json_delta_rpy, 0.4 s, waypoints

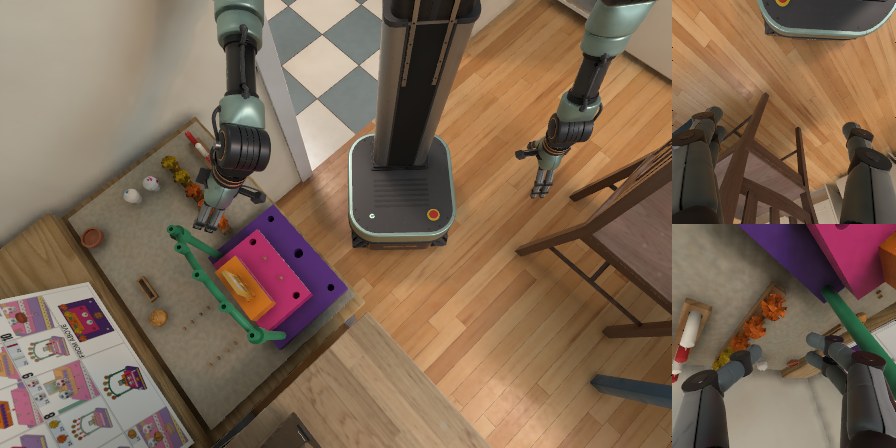R 343 -486 902, 14 -57 -81, 98 -5 20, 48, tips 0 -33 145, 12 32 146, -12 32 147. L 144 333 625, -3 12 -99, -100 1 4, 126, tips 0 75 145, 12 -74 147, -12 -74 147. Base. Camera 600 -170 1592, -30 -6 -95, 0 100 -7

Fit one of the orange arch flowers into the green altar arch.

{"right": {"position": {"x": 0.7, "y": -1.7, "z": -73.8}, "rotation": {"roll": 0.1, "pitch": -0.4, "yaw": 0.0}, "thumb": {"thumb_x": 0.0, "thumb_y": 0.5, "thumb_z": -0.2}, "index": {"index_x": 0.0, "index_y": 0.1, "index_z": -0.1}, "middle": {"middle_x": 0.0, "middle_y": -0.6, "middle_z": 0.2}}, "left": {"position": {"x": -0.1, "y": -0.1, "z": 0.1}, "rotation": {"roll": 0.0, "pitch": 0.1, "yaw": 0.0}}, "base": {"forward": -0.2, "left": 0.1, "turn_left": 0.0}}
